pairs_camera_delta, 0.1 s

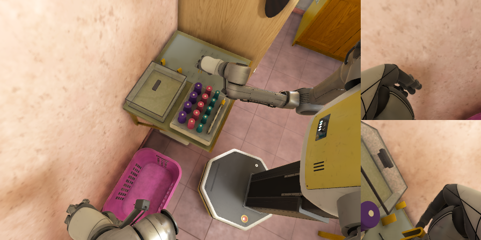R 104 -255 963, -14 -20 97, -90 -39 -21, 5, tips 16 35 134, 17 64 135, 7 48 68, -11 46 60. L -198 246 509, -3 37 93, 94 34 -11, 104, tips 9 10 133, 25 -112 135, 6 -113 135, -11 -113 131. Base. Camera 950, 3 -37 -93

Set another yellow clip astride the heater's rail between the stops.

R: position x=+15 y=+45 z=-25 rotation rx=-0.2 ry=+0.9 rz=+1.5 grip=-5 thumb thumb_x=+1 thumb_y=+12 thumb_z=-4 index index_x=+2 index_y=-10 index_z=-3 middle middle_x=+0 middle_y=+0 middle_z=+0 ring ring_x=+0 ring_y=+0 ring_z=+0 | L: position x=+0 y=+0 z=+0 rotation rx=+0.0 ry=-0.1 rz=+0.0 | base forward=+0 left=+0 turn_left=+0.0
